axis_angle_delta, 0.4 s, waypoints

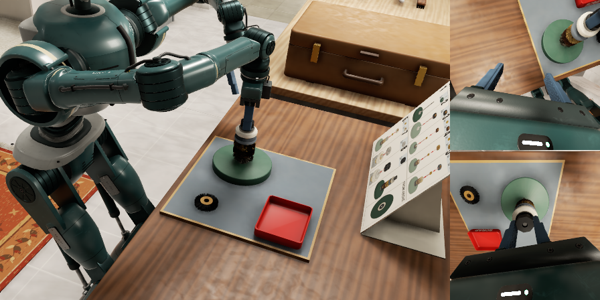R 452 50 1015, 0 0 -100, -21 98 0, 32. L 393 239 1012, 43 -25 -87, -52 -85 -1, 85. Base. Camera 689 -942 1636, -23 79 -57, 94 34 8

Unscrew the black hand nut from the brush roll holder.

right position: 0.0 0.0 0.0; rotation: 0.00 0.00 1.00 23.8; gripper: 4.3
left position: 0.0 0.0 0.0
base: 0.0 0.0 0.0
